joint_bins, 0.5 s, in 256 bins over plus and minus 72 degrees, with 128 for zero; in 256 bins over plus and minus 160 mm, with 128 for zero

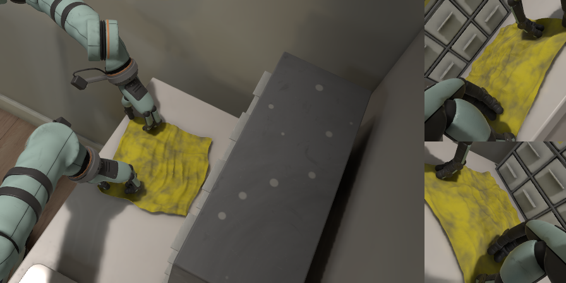R joints 110 25 -93 89 -146 79 -111, 561 84 13, 0 0 -100, 99 15 0, 28, tips 13 19 105, 18 60 105, 3 60 105. L joints 49 61 -26 107 83 -82 41, 576 241 12, -1 0 -100, -90 44 1, 28, tips 13 -19 104, 18 -59 105, 4 -60 105. Torso joints 140. Camera 668 -277 874, 7 50 -86, 98 11 14

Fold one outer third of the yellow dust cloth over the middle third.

128 128 128 127 128 128 128 43 128 135 128 128 122 128 128 122 128 130 128 126 126 130 125 129 54 128 123 128 128 132 128 128 133 128 128
